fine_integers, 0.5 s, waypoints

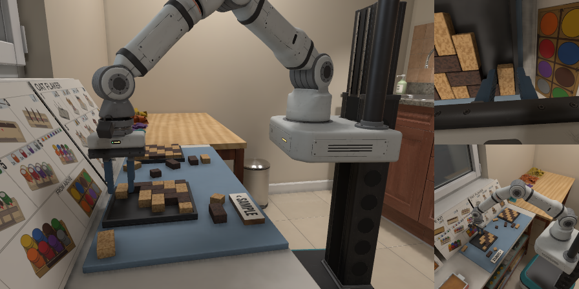R 605 349 41, 0 1 -100, 99 14 0, 31. Camera 432 945 278, -6 -97 -23, -100 6 1
60501,34906,4079,-20575,-23675,-70,3128

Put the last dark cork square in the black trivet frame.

59947,33416,6798,-19975,-24202,-6,3128
